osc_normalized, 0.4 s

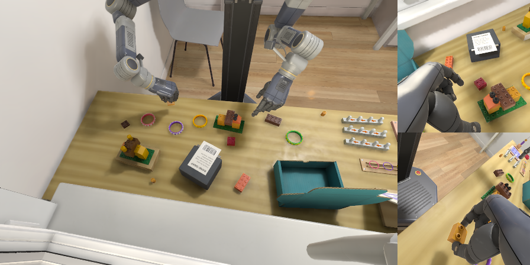R 340 -270 835, -1 0 -100, -25 97 0, 16, tips 15 25 124, 15 67 125, 7 45 63, -10 42 56, -22 42 51. L 390 87 913, -7 -40 -92, -99 17 0, 48, tips 15 -4 124, 15 -90 126, 6 -44 74, -10 -40 66, -21 -39 60. Base. Camera 869 -10 1521, -48 -14 -87, -16 98 -7

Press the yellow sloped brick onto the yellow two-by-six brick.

[0.038, 0.186, 0.036, 0.000, -0.012, -0.441, 0.99, 0.000, 0.000, 0.000, 0.000, 0.000, 0.000, 0.000, 0.000, 0.000, 0.000, 0.000, 0.000, 0.000, 0.000, 0.000, 0.000, 0.000, 0.000, 0.000, 0.000, 0.000, 0.00, 0.000, 0.000, 0.000, 0.000, 0.000, 0.000, 0.000, 0.000, 0.000, 0.000, 0.000, 0.000, 0.000, 0.000, 0.000, 0.000, 0.000, 0.000]
